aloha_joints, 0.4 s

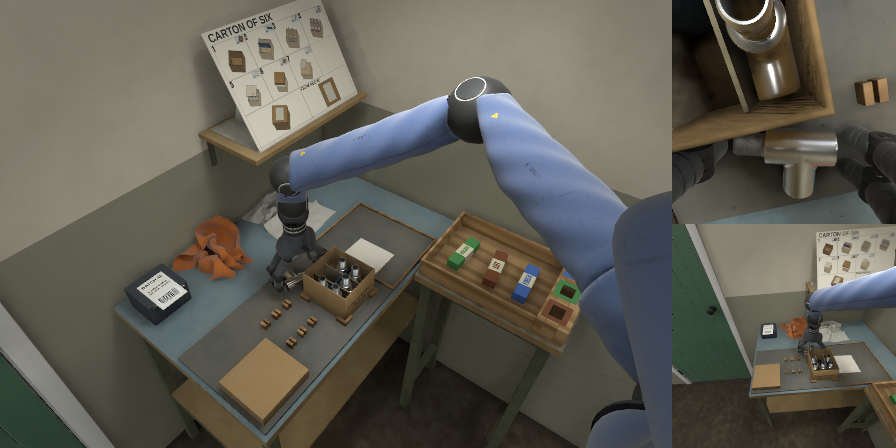R joints 97 27 -125 79 -60 12 56, 886 -231 38, -1 0 -100, 4 100 0, 99, tips 0 -61 177, 15 60 178, -15 60 178. Torso joints 750. Base. Camera 147 194 988, 60 -45 -67, -60 -80 0
[1.700, 0.472, -2.181, 1.385, -1.051, 0.207, 0.977, 0.65, 0.000, -0.061, 0.177, 0.015, 0.060, 0.178, -0.015, 0.060, 0.178, 0.750, 0.000, 0.000, 0.000]

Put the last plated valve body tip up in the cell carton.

[1.699, 0.469, -2.192, 1.386, -1.038, 0.207, 0.981, 0.65, 0.000, -0.062, 0.177, 0.015, 0.060, 0.178, -0.015, 0.060, 0.178, 0.751, 0.000, 0.000, 0.000]
